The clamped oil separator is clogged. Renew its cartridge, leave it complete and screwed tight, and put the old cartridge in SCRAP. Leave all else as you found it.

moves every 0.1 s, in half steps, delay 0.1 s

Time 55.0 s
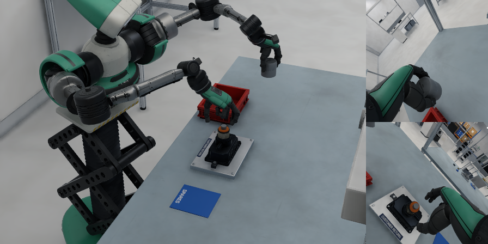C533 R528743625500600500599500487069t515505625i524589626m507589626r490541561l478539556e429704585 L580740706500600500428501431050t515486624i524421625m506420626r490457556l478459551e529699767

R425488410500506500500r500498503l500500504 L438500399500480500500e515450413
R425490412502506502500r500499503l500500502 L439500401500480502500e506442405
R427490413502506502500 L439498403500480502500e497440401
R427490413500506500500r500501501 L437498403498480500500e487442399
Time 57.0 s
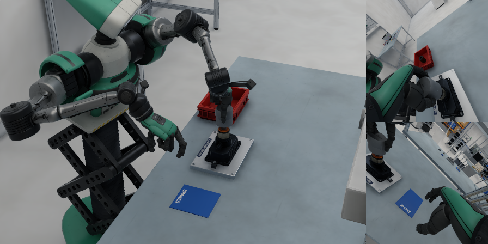C533 R487737575500600500597500475070t515504624i524590626m507589626r490540566l478539559e381711578 L534744632500600500482500402050t515486624i524421625m506420626r490457556l478459551e508686687

L500518500499490504500
L502538502501482506500
L503554503501480506500
L504554501500484502500
L500542500e517530497
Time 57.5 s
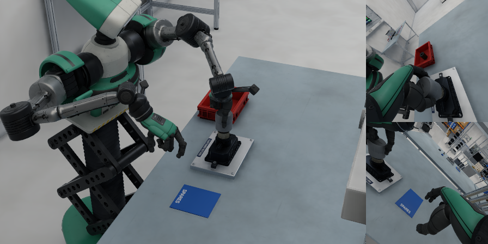C533 R487737575500600500597500475070t515504624i524590626m507589626r490540566l478539559e381711578 L534752632497600500493500400050t515486624i524421625m506420626r490457556l478459551e510693686

R498498500 L498528500500496500500
L500518502
L500512500
L500508500
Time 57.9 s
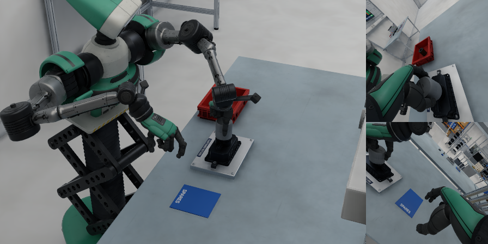C533 R487737575500600500597500475070t515504624i524590626m507589626r490540566l478539559e381711578 L534757632497600500496500400050t515486624i524421625m506420626r490457556l478459551e512696686

L500504500
hold
hold
L500504500500528500500e516502512
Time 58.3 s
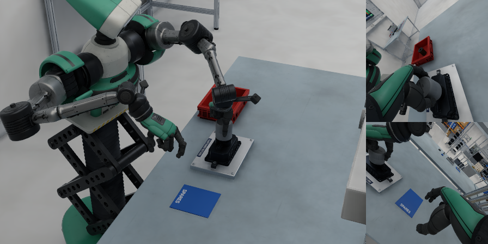C533 R487737575500600500597500475070t515504624i524590626m507589626r490540566l478539559e381711578 L534758632497600500496499400050t515486624i524421625m506420626r490457556l478459551e512696686

L500504500500558500500
L500504500500586500500
L500504500502602500500
L500504500502610500500e517450553
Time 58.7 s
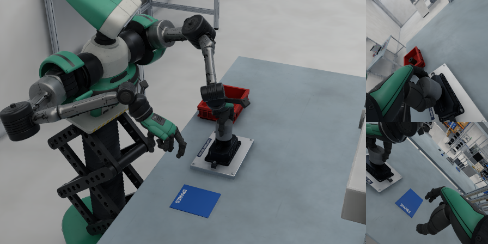C533 R487737575500600500597500475070t515504624i524590626m507589626r490540566l478539559e381711578 L534758632497600501446499416050t515486624i524421625m506420626r490457556l478459551e516691692

R502500500 L500504502502612500500
L500506502502612500500e534472573
L499506504504612501500
L499506504502612500500t503453484i498525494
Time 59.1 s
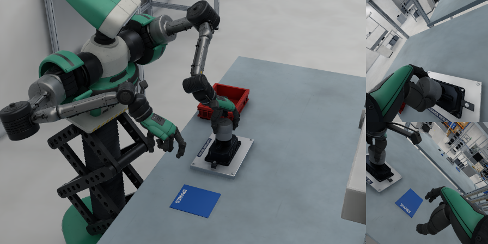C533 R487737575500600500597500475070t515504624i524590626m507589626r490540566l478539559e381711578 L534758632499600503403499477050t515486624i524421625m506420626r490457556l478459551e522685706

L499506504502610500500
L499506506502610500500
L499506506500612500500e536522600
L499508506500612502500
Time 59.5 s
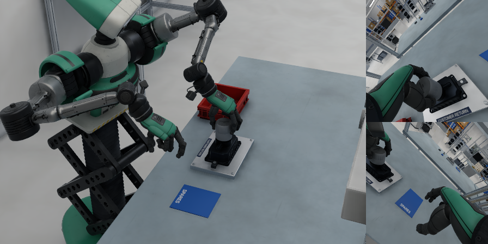C533 R487737575500600500597500475070t515504624i524590626m507589626r490540566l478539559e381711578 L534757632501600503414499552050t515486624i525422625m507420626r490457556l478459551e529686725

L499508506500610502500e525536585
L501508506500602502500e519538565
L501508506500596502500
L501508506502590502500
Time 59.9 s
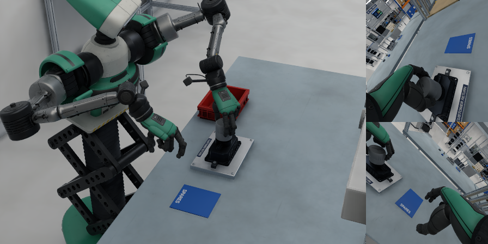C533 R487737575500600500597500475070t515504624i524590626m507589626r490540566l478539559e381711578 L534757632502600501470500595050t514485624i525421625m507420626r490457556l478459551e533693739

L501506506502590502500e522570513
L501506504502590502500e521586496
L503506507502596502500
L503506507502602502500t506454484m499524493
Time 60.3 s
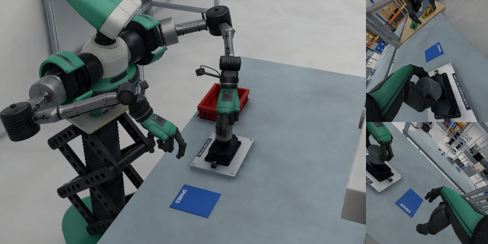C533 R487737575500600500597500475070t515504624i524590626m507589626r490540566l478539559e381711578 L534757633502600500532500595050t513485624i525421625m507419626r490457556l478459551e537707739

L503506505503608503500
L503504505503610503500
L501504504503598503500e487516407
L501504504502580502500
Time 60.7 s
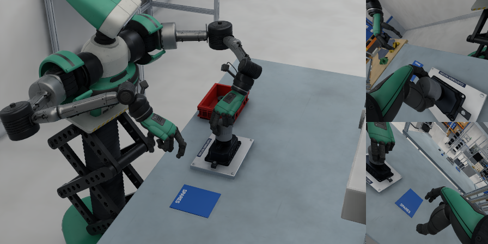C533 R487737575500600500597500475070t515504624i524590626m507589626r490540566l478539559e381711578 L534758633500600499586500551050t513485624i525422625m506419625r490457556l478459551e536714723

L501502504502550500500
Lt507454484
L499502504502506498500
hold
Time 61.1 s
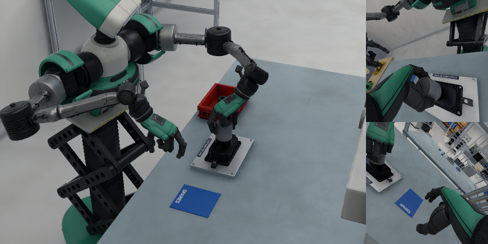C533 R487737575500600500597500475070t515504624i524590626m507589626r490540566l478539559e381711578 L534758633500600499595500530050t513485624i525422625m506419626r490457556l478459551e535715716

Lt506462489i497521495m500519495
Lt502485498i499508499m500508499
Lt500501500i500499500m500499500
Lt500501500
Lt500501500i500498500m500498500
L502500502t500501500i500498500m500498500
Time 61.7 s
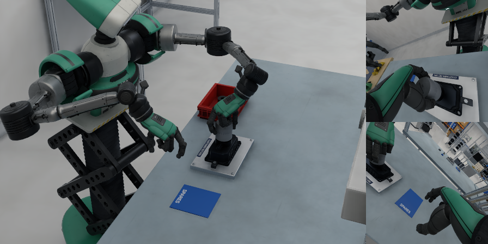C533 R487737575500600500597500475070t515504624i524590626m507589626r490540566l478539559e381711578 L534758633500600500595500530054t513488624i525420625m505418626r490457556l478459551e535715716

L500500500500496500500t501504499i500495500m500496500r500501501l500500501
L500500498500474500500t501507499i500492500m501492499r500502504l500501503
L500500498500448500500t502505500i499495500m501494500e514496550
L500500500500420500500t501501501i499499500m501499500r500501506l501502505
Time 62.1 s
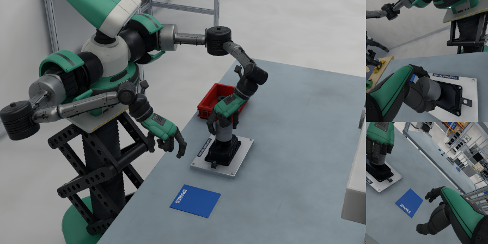C533 R487737575500600500597500475070t515504624i524590626m507589626r490540566l478539559e381711578 L534758633500600500593500536064t514492624i525414625m506412625r490458557l478459552e535715718

L500500500498402500500i499502500m500503500r500501505l500500503e512478588
L500498500498392500500m500504500r500501505l500500503
L498498502498390500500m500503500r500500503l500500502
L496500501498396500500t501499500r500500502
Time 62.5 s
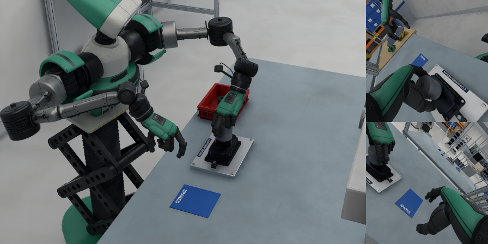C533 R487737575500600500597500475070t515504624i524590626m507589626r490540566l478539559e381711578 L535758633500600501545499589065t514493625i523414625m506413625r490460565l478460557e537709738

L498498498496402499500l501500501e491452533
L500500498498406500500l501500501
L500498500498408500500
L500498500498406500500l500501501e489458473
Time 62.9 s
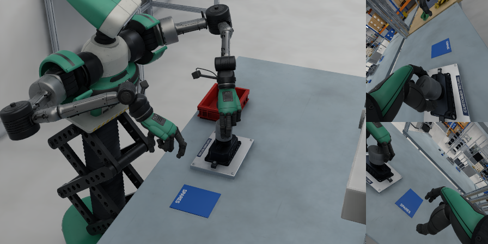C533 R487737575500600500597500475070t515504624i524590626m507589626r490540566l478539559e381711578 L534758633500600500479500598063t515492625i523414625m506414625r490460566l479460559e535700741

L500498498500400500500
L500498498500392498500e485464425
L500498498500388498500e480464412
L500498498500388498500
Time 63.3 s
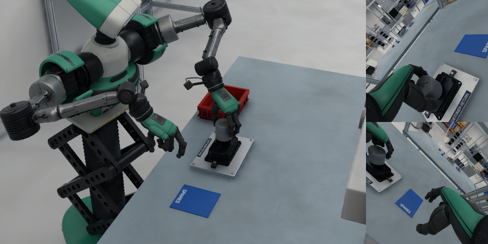C533 R487737575500600500597500475070t515504624i524590626m507589626r490540566l478539559e381711578 L534758633500600500420500561063t515492625i523414625m506414625r490460566l479461559e533693729

L500496498500388498500
L498500500500390498500e468498399
L498500500500390500500
L498500498500388500500e464516409
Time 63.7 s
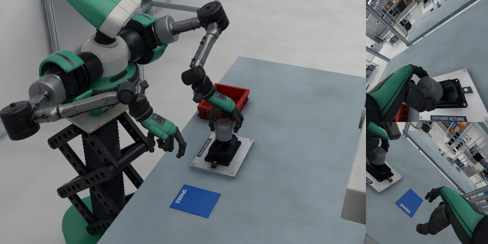C533 R487737575500600500597500475070t515504624i524590626m507589626r490540566l478539559e381711578 L534758633500600499401500488063t515492625i523414625m506414625r490460566l479461559e527692710

L498498500502388500500
L498500500502390500500e458518421
L498500500500390500500e453510431
L498498498500394500500e458514440
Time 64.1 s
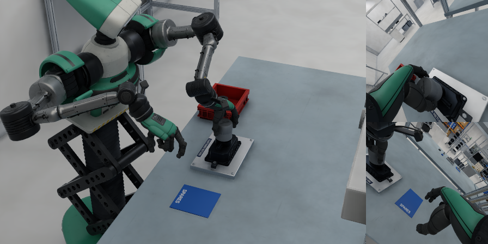C533 R487737575500600500597500475070t515504624i524590626m507589626r490540566l478539559e381711578 L534759632500600500438500422063t515492625i523414625m506414625r490460566l479461559e519695694

L498498500500408500500e467518454
L500500500500428500500e472512467
L500496500498458500500
hold
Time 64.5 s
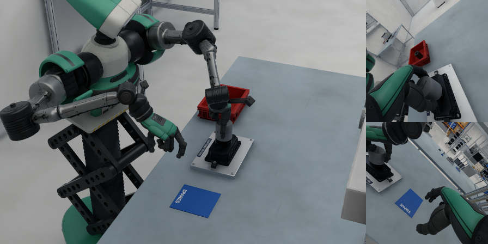C533 R487737575500600500597500475070t515504624i524590626m507589626r490540566l478539559e381711578 L534758632500600500493500400063t515492625i523414625m506414625r490460566l479461559e513697686

hold
hold
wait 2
L502502502
hold
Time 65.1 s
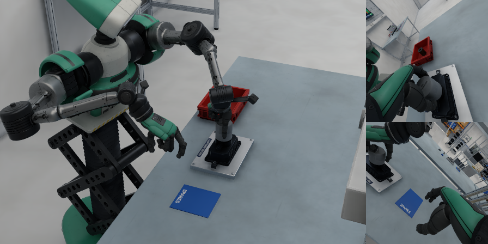C533 R487737575500600500597500475070t515504624i524590626m507589626r490540566l478539559e381711578 L534758632500600500496500400063t515492625i523414625m506414625r490460566l479461559e514697687

hold
hold
Lt500498500i500504500m500503500
Lt500496500i500506500m500505500
Lm500505500
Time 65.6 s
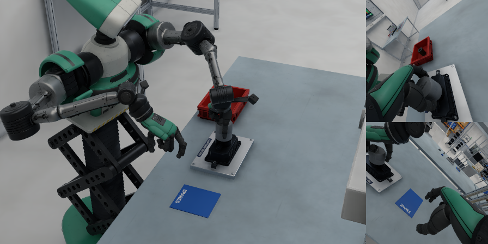C533 R487737575500600500597500475070t515504624i524590626m507589626r490540566l478539559e381711578 L534758632500600500495500400060t515491625i523416625m506416625r490460566l479461559e514698687

Lt500496500i500505500m500505500
Lt500496500i501500500m500505500
Lt500490499i500505500m500505499r500500499
Lt502472495i499514499m500513497r500500497l501499498
Lt504456487i498522496m499521493
L500500500500506500500t504455485i498523495m499522493r500500497l501500497
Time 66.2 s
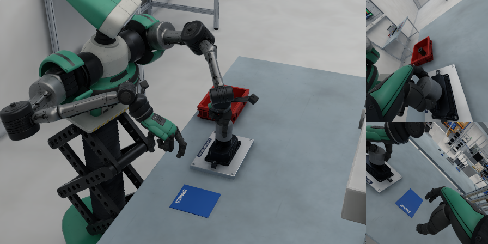C533 R487737575500600500597500475070t515504624i524590626m507589626r490540566l478539559e381711578 L534759632500600500495500400052t515487624i524420626m506420625r490460564l479461558e514698687

L500500502500530500500t505453484i497526494m499525492r500500497l500500498
L500500502500558500500m500525492r500500497l500500498
L500500502502586500500t504454484r500500497l500500498
L502500502502602500500t503453483r500500497l500499498
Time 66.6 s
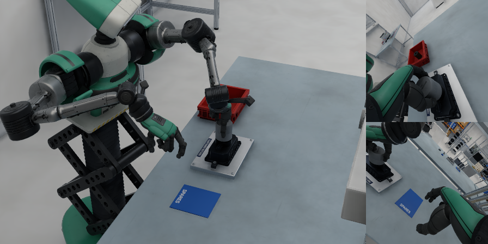C533 R487737575500600500597500475070t515504624i524590626m507589626r490540566l478539559e381711578 L534759632500600500476500403050t516486625i524421625m505421625r490460561l479460556e515695689

L501500504502608500500
L501500504502608500500m501523492r500499498l500499498
L501500504502608500500
L501502504502608500500e531476582
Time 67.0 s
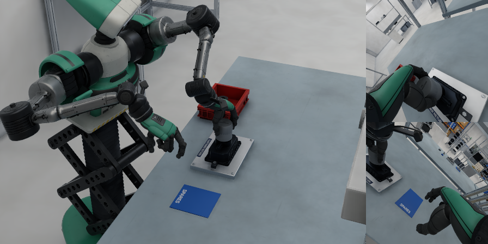C533 R487737575500600500597500475070t515504624i524590626m507589626r490540566l478539559e381711578 L534758632500600500412500453050t517487625i524421625m506422625r490460558l478459553e521686704

L501502504502610500500t501453483r499499499l500499498
L501502504502610500500e533494595
L501502506500610500500
L501502506500608500500r500498499e530518598
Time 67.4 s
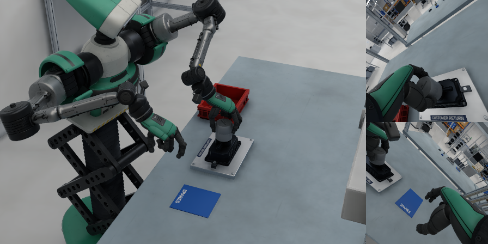C533 R487737575500600500597500475070t515504624i524590626m507589626r490540566l478539559e381711578 L534758632500600500404500528050t517486624i524421625m506421625r490459557l478458551e528684723

L501504506500608502500
L501504506502608502500
L501504506502600502500e518540557
L501504506500592500500
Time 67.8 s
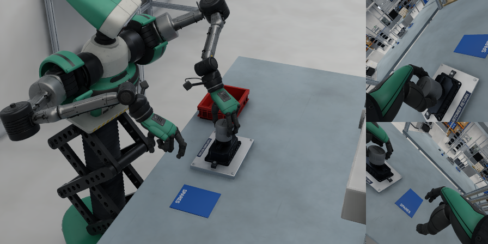C533 R487737575500600500597500475070t515504624i524590626m507589626r490540566l478539559e381711578 L534758632500600500450500587050t517485624i524420625m506420625r490457556l478458551e532691738

L501504504500588502500
Re502500500 L501502504502588502500e523580509
L501502504502590502500e524602493
L503504505503596503500
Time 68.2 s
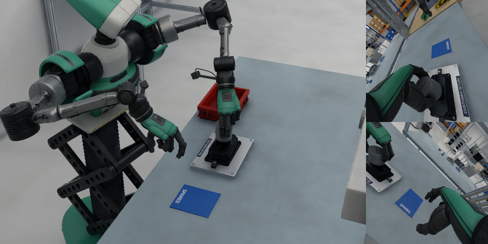C533 R487737575500600500597500475070t515504624i524590626m507589626r490540566l478539559e381711578 L534758633501600500510500599050t515485624i524420625m506420625r490457556l478458551e536706740

L503502505503604503500
L503502505503610503500
L501502504503608503500
L501500504503594503500
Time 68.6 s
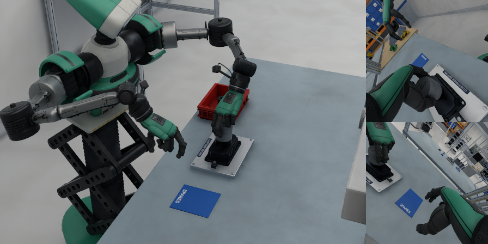C533 R487737575500600500597500475070t515504624i524590626m507589626r490540566l478539559e381711578 L534758633501600499574500568050t514485624i524420625m506420625r490457556l478458551e537715726

L501500504502574500500e483500425
L499500504500542500500
L499500504500516498500
Lt506455484m500526492
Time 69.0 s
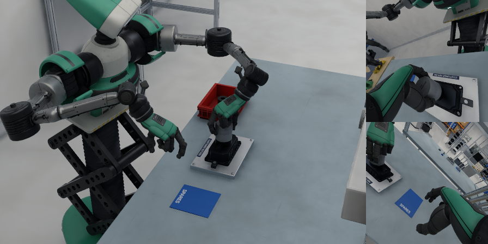C533 R487737575500600500597500475070t515504624i524590626m507589626r490540566l478539559e381711578 L534759633499600499595501530050t513485624i524421625m506420625r490457556l478458551e535716716

hold
Lt505466491i498519496m500519495
L500498502t501490499i499505499m500506499
Lt500501500i500499500m500499500
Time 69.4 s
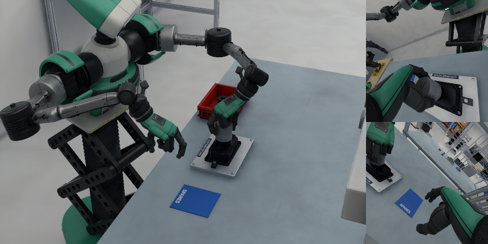C533 R487737575500600500597500475070t515504624i524590626m507589626r490540566l478539559e381711578 L534759633500600499596501529052t513487624i525421625m506420625r490457556l478458551e535715716

L502498502i500498500m500498500
Lt500501500i500498500m500498500
Lt500501500i500498500m500498500
L500498502500492500500t501506499i500495500m500495500r500501502l500501501
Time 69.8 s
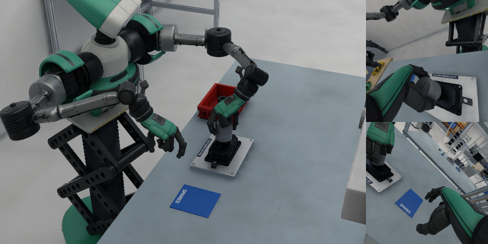C533 R487737575500600500597500475070t515504624i524590626m507589626r490540566l478539559e381711578 L534759633500600500595500530057t512489624i525418625m506416625r490457556l478458551e535715716

L500500500500468500500t502507500i499493500m500492500r500503503l500501504
L500500500500442500500t502504500i499496500m500495500r500502506l501502506
L500500500500416500500t501500501i499500500m500499500r500501505l500500504e515490583
L498500502498398500500t501498500i500502500m500503500l500500503
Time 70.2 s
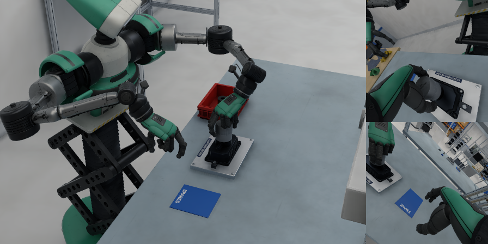C533 R487737575500600500597500475070t515504624i524590626m507589626r490540566l478539559e381711578 L535759633500600501579499562068t514494624i524412625m506410625r490459562l478460556e537715726

L498500502498390500500m500504500r500500502
L498498500498392500500r500500502l500500502e497462569
L498500500498398500500r500500502l501500501
L498498500498404500500r500500502l501500501
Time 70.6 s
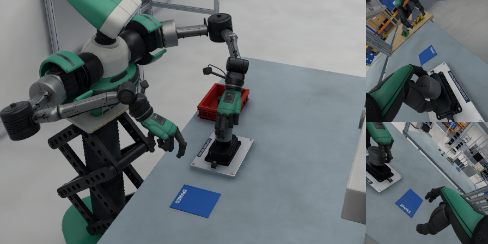C533 R487737575500600500597500475070t515504624i524590626m507589626r490540566l478539559e381711578 L534759633500600501516499599064t515492624i524414625m506414625r490459564l478460558e537708741

L498500500498406500500
L500498498498404500500r500500501l500501501
Re500498500 L500500498498400500500e497482469
L500498498498396498500
